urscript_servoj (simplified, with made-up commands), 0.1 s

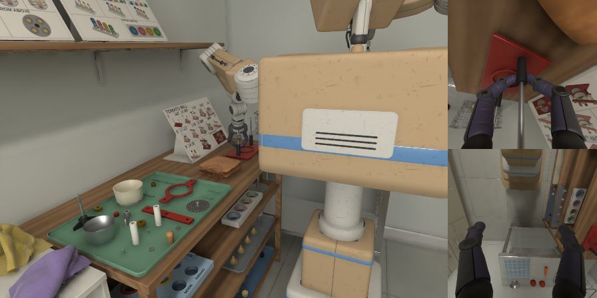R joints 141 -10 -100 90 -68 49 106, 283 14 329, 0 0 -100, 0 100 0, 126, tips 0 -74 146, 0 74 147. L joints -58 128 12 96 -26 -11 70, 443 542 70, 39 21 -90, -52 86 -2, 13, tips 0 14 146, 0 -16 146. Torso joints 542. Base. Camera -769 -48 518, 83 46 -33, 47 -88 -5
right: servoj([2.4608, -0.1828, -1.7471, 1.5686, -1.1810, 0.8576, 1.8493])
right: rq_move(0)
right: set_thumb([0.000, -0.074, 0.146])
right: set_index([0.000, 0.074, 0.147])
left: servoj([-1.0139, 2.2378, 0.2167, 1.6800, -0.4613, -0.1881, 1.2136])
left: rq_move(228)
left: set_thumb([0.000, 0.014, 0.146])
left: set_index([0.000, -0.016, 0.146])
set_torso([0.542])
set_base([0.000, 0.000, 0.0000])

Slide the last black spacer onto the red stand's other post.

left: servoj([-1.0165, 2.2382, 0.2171, 1.6788, -0.4606, -0.1857, 1.2134])
left: rq_move(219)
left: set_thumb([0.000, 0.017, 0.146])
left: set_index([0.000, -0.019, 0.146])
